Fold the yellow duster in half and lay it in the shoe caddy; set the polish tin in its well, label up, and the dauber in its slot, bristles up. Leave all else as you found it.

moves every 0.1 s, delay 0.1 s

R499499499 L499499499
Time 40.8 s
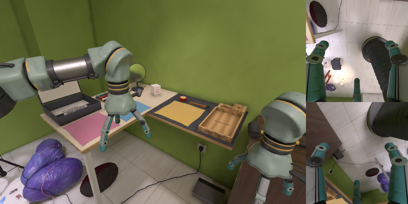C526 R577598316500600500400500507142t500418647i571541647m429541647e634552278 L481577348500600500600500493142t500582647i571459647m429459647e421527312 E505526

B501501499
B505503495
B510506490
B516510484
B522514479
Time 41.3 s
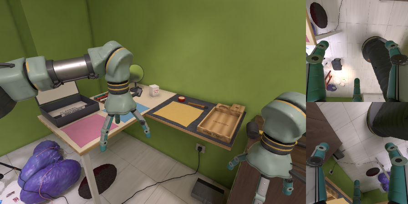C526 R577599317500600500400500507142t500418647i571541647m429541647e634552280 L480577349500600500600500493142t500582647i571459647m429459647e421528313 E505526

B527517474
B532519470
B537522465
B542524460
B546527456
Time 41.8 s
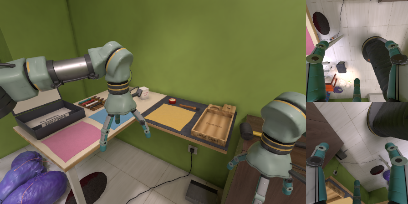C526 R577599317500600500400500507142t500418647i571541647m429541647e634552279 L480577349500600500600500493142t500582647i571459647m429459647e421527312 E505526

B549529453
B553531450
R499498499 B556532447
B559534444
B561535442
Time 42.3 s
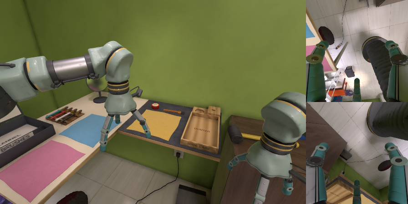C526 R577598317500600500400500507142t500418647i571541647m429541647e635552279 L481577349500600500600500493142t500582647i571459647m429459647e421527312 E505526

B563536440
B565536439
B565536438
B565536438
B565537439
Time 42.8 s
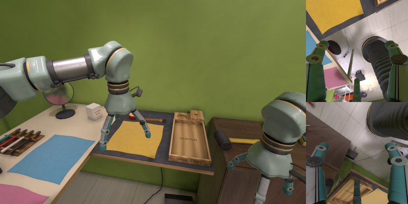C526 R577598316500600500400500507142t500418647i571541647m429541647e635552278 L481577348500600500600500493142t500582647i571459647m429459647e422527312 E505526

B564537440
B562536441
B560534443
B558533445
B556531447
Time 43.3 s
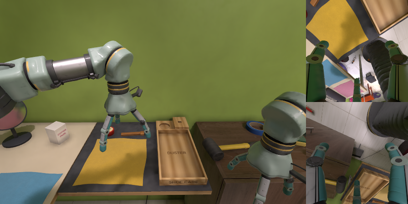C526 R577598316500600500400500507142t500418647i571541647m429541647e635552278 L481577348500600500600500493142t500582647i571459647m429459647e421527311 E505526

B552530450
B548528454
B544526458
B540524462
B535521466
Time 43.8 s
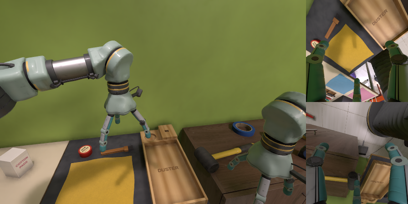C526 R577598316500600500400500507142t500418647i571541647m429541647e635552278 L481577348500600500600500493142t500582647i571459647m429459647e421527311 E505526

B530518471
B525515476
B520512481
B514509486
B508505492
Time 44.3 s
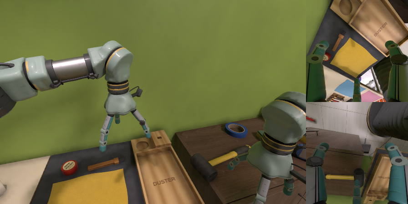C526 R577598316500600500400500507142t500418647i571541647m429541647e635552278 L481577348500600500600500493142t500582647i571459647m429459647e421527311 E505526

hold
hold
hold
hold
hold
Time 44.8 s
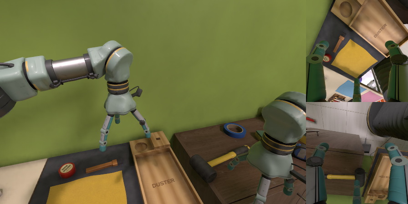C526 R577598316500600500400500507142t500418647i571541647m429541647e634552279 L480577348500600500600500493142t500582647i571459647m429459647e421527312 E505526

hold
hold
hold
hold
E507512
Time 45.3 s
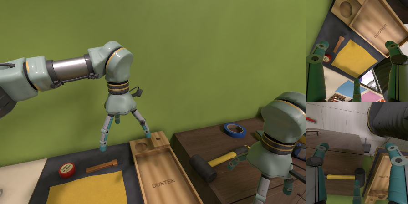C526 R577598316500600500400500507142t500418647i571541647m429541647e634552278 L480577348500600500600500493142t500582647i571459647m429459647e421527312 E505526

E521538
E538569
E550590
E549589
E536566
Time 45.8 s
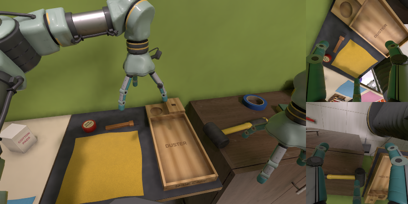C543 R591591306500600500403500524142t500418647i571541647m429541647e642545258 L502569353500600500597500476142t500582647i571459647m429459647e437520327 E515543

hold
hold
hold
hold
hold
hold
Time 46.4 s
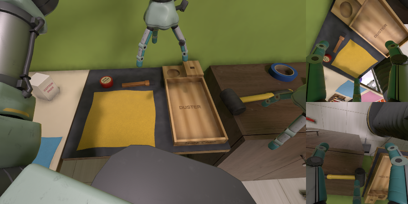C551 R597588301500600500405500531142t500418647i571541647m429541647e643542250 L511567355500600500595500469142t500582647i571459647m429459647e444517334 E519550

R493499500500494500500t500502500i498499500m502499500 L497500499500494500500t500497500i498501500m502501500
R486499500500486500500t500511500i491495500m509495500 L495502499500485500500t500489500i490506500m510506500
R472499501500472500500t500512500i490494500m510494500 L491505500500471500500t500488500i490506500m510506500
R459499501500460500500t500510500i491495500m509495500 L487508500500457500500t500490500i490505500m510505500
R445500501500446500500t500507499i491495499m509495499 L483511501500443500500t500493500i491505500m509505500
R436500502500437500500t500506500i491495500m509495500 L480513501500432500500t500495500i490506500m510506500
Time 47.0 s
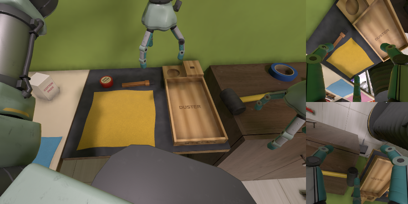C551 R588588302500600500400500502121t500431647i559534647m441534647e640540258 L508568355500600500600500499121t500568647i559466647m441466647e441520335 E519550

R430500502500430500500t500505500i491495500m509495500 L479514501500426500500t500495500i491506500m509506500
R428500502500427501500t500506500i490494500m510494500 L478514501501423500500t500494500i491506500m509506500
R427500501500426501500t500507500i490494500m510494500 L478515501501422500500t500493500i490506500m510506500e481527503
R428500501500426501500t500508500i490494500m510494500 L478515500501421500500t500492500i490505500m510505500e483528503
R427500501501426501500t500508500i491495500m509495500 L478515500500421500500t500492500i491505500m509505500
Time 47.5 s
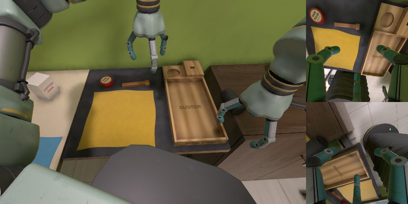C551 R562589302500600500439500421092t500441647i545526647m455526647e625536278 L501574356500600500556500583091t500559647i545475647m455475647e434529335 E519550

R427500502501427501500t500508500i496498500m504498500 L478515500500421500500t500491500i496502500m504502500
R428501502501427501500t500508500i496498500m504498500 L479515501500421500500t500491500i497502500m503502500
R428501502500427501500t500509500i498499500m502499500 L479515501500421500500t500491500
R428501501500426501500t500503500i493496499m507496499 L479515501500421500500t500497500i493504499m507504499
R428500501501426501500t500513498i481489495m519489495 L479515500500422500500t500488497i481511495m519511495
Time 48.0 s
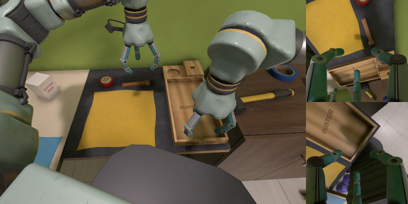C551 R534589303500600500532500405072t500454647i538522647m462522647e601530295 L493580357500600500456500590072t500545647i538478647m462478647e427539335 E519550

R429500501501426501500t500504499i497498499m503498499 L479517500500424500500t500498500i501500500m499500500
R429501501501428501500t500501500i506503501m494503501 L480520500500430500500
R432505502501435501500t500496501 L480528500500441500500t500504501i510494502m490494502
R434511501501444501500 L481536500500454500500
R438519502501459501500 L483542500500470500500
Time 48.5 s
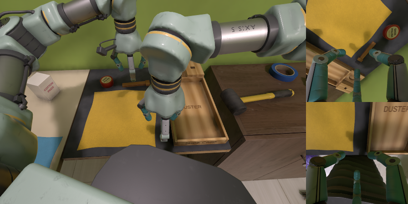C551 R507591304500600500596500471067t500458646i536520646m464520646e574525302 L485589357500600500402500518068t500543647i536479647m464479647e421550333 E519550

R443526501501472500500i501501500m499501500 L486544500500483500500
R450530501500484500500 L489537500
R457530500 L493528499
R468525500 L496516499
R477519499
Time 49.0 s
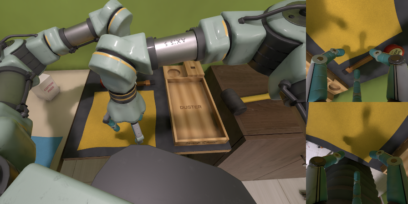C551 R487601305500600499600500503070t500457647i537521647m463521647e555531305 L480604357500600500400500497070t500543647i537479647m463479647e417560330 E519550

hold
hold
R499501499
hold
R500499499
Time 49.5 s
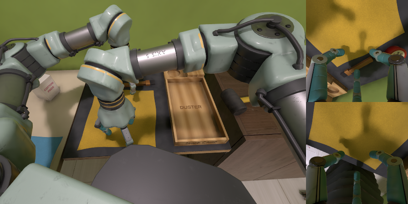C551 R482605305500600500600500503070t500457647i537521647m463521647e551534305 L480605357500600500400500497070t500543647i537479647m463479647e416560330 E519550

hold
hold
hold
R501498498 L501498498
R501497498 L501497498
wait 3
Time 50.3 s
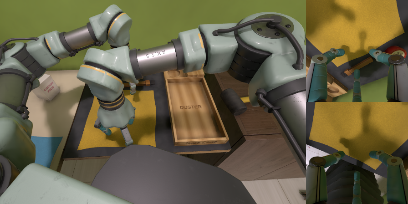C551 R482605305500600500600500503070t500457647i537521647m463521647e551533305 L480605357500600500400500497070t500543647i537479647m463479647e416560330 E519550

hold
Rt500479500i489494501m511494501
Ri492496503m508496503
Rt500481500i492496503m508496503
Rt500488499i492495502m508495502
Rt500493500i491494501m509494501
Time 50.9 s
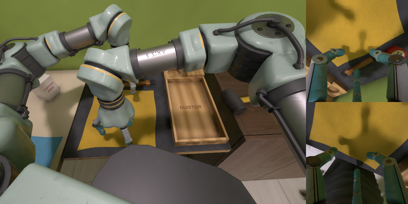C551 R482604305500600500600500503072t500436647i529517649m471517649e551533305 L480605357500600500400500497070t500543647i537479647m463479647e416560330 E519550

Ri489494500m511494500
Ri488493498m512493498
Ri487493497m513493497
Ri489493497m511493497
hold
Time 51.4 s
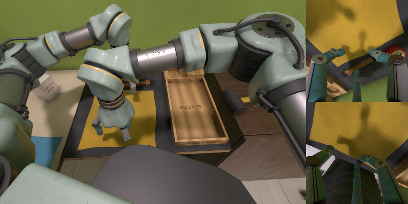C551 R482605305500600500600500503050t500430647i513507648m487507648e551533305 L480605357500600500400500497070t500543647i537479647m463479647e416560330 E519550

hold
hold
Lt500513500i491505500m509505500
Ri499500500 Lt500521500i492504503m508504503
Lt500519500i492504503m508504503
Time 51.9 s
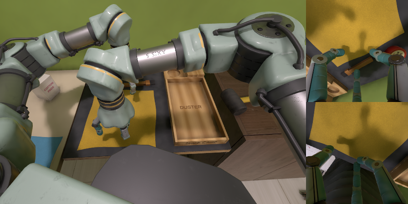C551 R482605305500600500600500503042t500430647i508504647m492504647e551533305 L480605357500600500400500497069t500550647i533481647m467481647e416560330 E519550

Lt500513499i492505502m508505502
Lt500508499i491505501m509505501
Lt500505500i490506500m510506500
Li489507499m511506499
Li488507498m512507498
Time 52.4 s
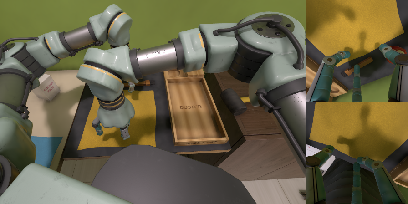C551 R482605305500600500600500503042t500430647i507504647m492504647e551533305 L480605357500600500400500497062t500569646i521488650m479488650e416560330 E519550

Li488507497m512507497
hold
hold
hold
R501507499 L500506499
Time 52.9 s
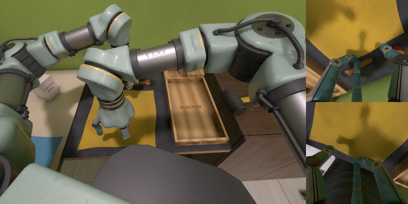C551 R482605305500600500600500503042t500430647i507504647m492504647e551533305 L480605357500600500400500497042t500569647i508496647m492495647e416560330 E519550

R502516499501500501500e503517503 L500515500500499501500
R502527499501499501500 L500526500
R502532499 L500531501
R502527500 L500527500500499501500
R501520499 L500519500
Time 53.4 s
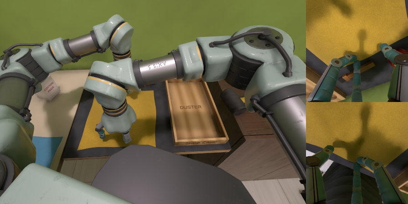C551 R482614305499600500600501504042t500430647i507504647m492504647e552541306 L479614358499600500400499496042t500569647i508496647m492495647e417565330 E519550

L500509499
hold
Rm501500500
Li499500500
Lm501500500
hold
Lt500489500
Lt500467501
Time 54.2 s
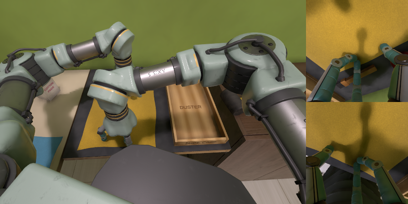C551 R482616305499600501600501504042t500430647i507504647m493504647e551542306 L479616358499600500400499496041t500569647i508496647m492496647e417567330 E519550

Lt500478504
Lt500482503
Lt500482502
R501501499 Lt500479500
Lt500477499
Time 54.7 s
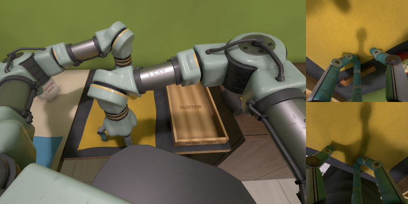C551 R482616305499600501600501504042t500430647i508504647m493504647e551542307 L479616358498600500400498496024t500543651i507496647m493496647e417566330 E519550

Lt500476497
Lt500475495
Lt500475494
Lt500478494
hold
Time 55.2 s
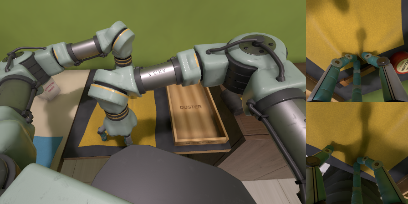C551 R482616305499600501600501504042t500430647i507504647m492504647e552542307 L479616358498600500400498496004t500514648i507496647m493496647e417566330 E519550

hold
hold
Rt500504500
Rt500528501
Rt500529502
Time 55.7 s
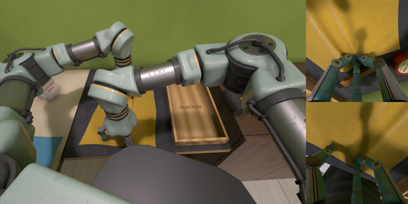C551 R482616305499600501600501504040t500433647i507504647m493504647e552542307 L479616358499600500400499496003t500511648i507494647m493495647e417567330 E519550

Rt500521503
Rt500517502
Rt500519501
Rt500522499
Rt500524497
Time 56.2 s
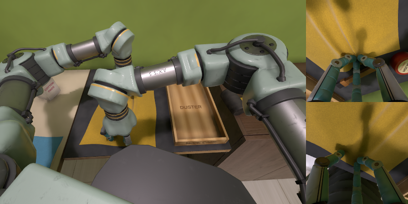C551 R482616305497600501600503504024t500458651i507504647m493504647e552542307 L479616358499600500400499496003t500510648i507494647m493494647e417567330 E519550

Rt500524496
Rt500524495
Rt500522495
Rt500518495
hold
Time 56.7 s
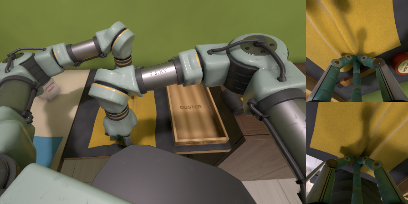C551 R482616305498600501600502504004t500487648i507504647m493504647e552542307 L479616358499600500400499496003t500510648i507494647m493494647e417567330 E519550

hold
hold
R502495498 L501495499
R502488498 L501488498
R501476498 L501476498
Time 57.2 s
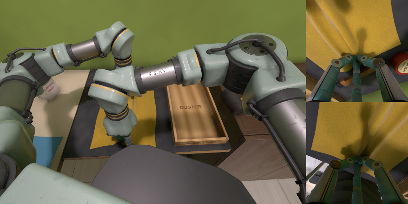C551 R482615305499600501600501504002t500490647i507506647m493505647e552542306 L479615358499600500400499496002t500509647i507494647m493494647e417566330 E519550

R500465497 L501465498
R500463497 L500463498
R500468497 L500468498
R500479498 L500479498
hold
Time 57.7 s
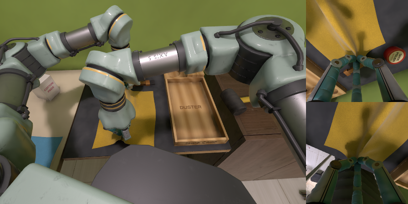C551 R482604305499600501600501504002t500491647i508506647m493506647e552533305 L479604358499600500400499496002t500508647i507494647m493494647e417559331 E519550

hold
hold
hold
hold
R503492499 L503492499
R506485500 L506484500
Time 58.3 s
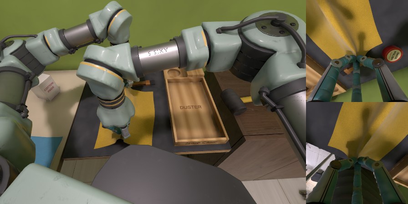C551 R482603304499600500600501504002t500491647i508506647m493506647e552533305 L479603358499600500400499496002t500508647i507494647m493494647e417558331 E519550

R513473502 L513473502
R521465504 L521464504
R534462507500499500500 L533462507500499500500
R545464510 L545463510
R555470513500498499500 L554469512501498500500
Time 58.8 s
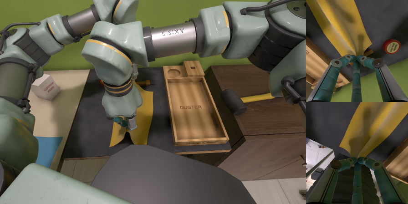C551 R491591307499600501600501505002t500491647i508506647m493506647e561524303 L488591360499600500400499495002t500508647i507494647m493494647e426551335 E519550

R560476514 L560475513e559475515
R564484512 L563483512e561479512
R565492509e560499487 L565491509e563484509
R567500506 L567499506500499499500
R567507504 L567506504
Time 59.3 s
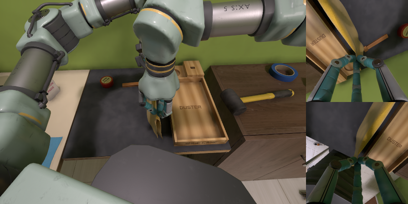C551 R514585312499600501600501506002t500491647i508506647m493506647e583520299 L511585365499600500400499494002t500508647i507494647m493494647e448543340 E519550

R566513503 L566512503
R563517502 L562518502
R557522501 L557523501501500500500
R551526501 L551527501
R545530501 L544530501
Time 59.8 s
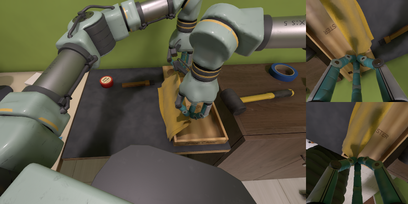C551 R538592314499600501600501506002t500491647i508506647m493506647e604525291 L534592367499600500400499493002t500508647i507494647m493494647e471546339 E519550

R539532501 L538531501
R534532501 L533531501
R529530501500499500500 L528530501
R524527500 L524527500
R520524500 L519524500
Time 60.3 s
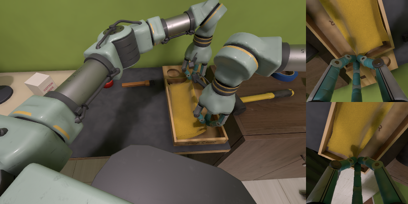C551 R551605315499600500600501506002t500491647i508506647m493506647e614533286 L548605368499600500400499493002t500508647i507494647m493494647e485553336 E519550

R515519500 L514519499
R510513500 L510514499
R505507500
R502503499
hold
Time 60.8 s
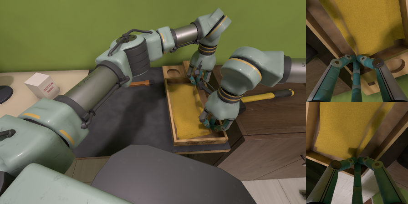C551 R555610315499600500600501507002t500491647i508506647m493506647e617536285 L552610368499600500400499493002t500508647i507494647m493494647e491556334 E519550

L499499499
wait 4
R498499499 L498499499
L497499499
R497499500
hold
hold
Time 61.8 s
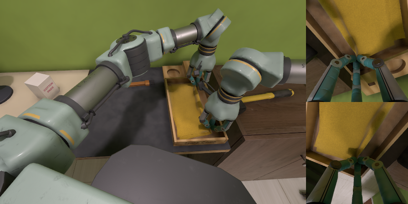C551 R555611315499600500600501507002t500491647i508506647m493506647e617536285 L552611368499600500400499493002t500508647i507494647m493494647e490556334 E519550

hold
hold
R500498499t500494499i505501499m494501499 Lt500506499i505499499m494499499
Rt500493499i506501499m493501499 L499497499t500507499i506499499m493498499
R502497499t500493500m493501499 L501497499t500508499i506499499
R504496500t500498500i502501500m498501500 L503495498t500502500i503499500m498499500
